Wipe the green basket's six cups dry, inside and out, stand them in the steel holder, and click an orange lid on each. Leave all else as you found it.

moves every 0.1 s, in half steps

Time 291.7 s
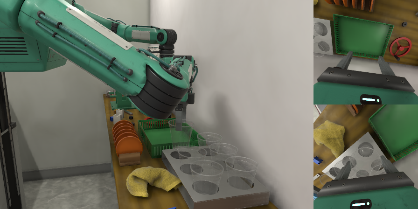C514 R524574471500600500526501597087e502523381 L513548542500600499478501598078e443483603

hold
hold
R498496496 L498498494
hold
hold
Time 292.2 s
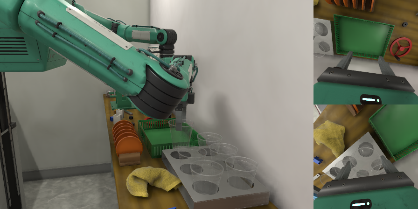C514 R524573470500600500526500597087e502523381 L513548542500600499478501598078e443484603

hold
R498510498
R500526496
R500544496
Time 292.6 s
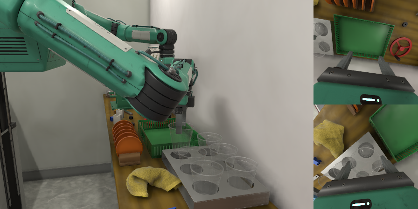C514 R524576470500600500526501597087e501524381 L513548542500600499478501598078e443484603

R500556498
R498554498
R498544498
R498526498
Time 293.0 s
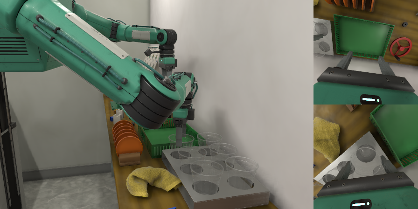C514 R524589470499600500526501597087e498528382 L513548542500600499478501598078e443484603

R498512498502500498518
R498502498
R498502498500500500500
hold
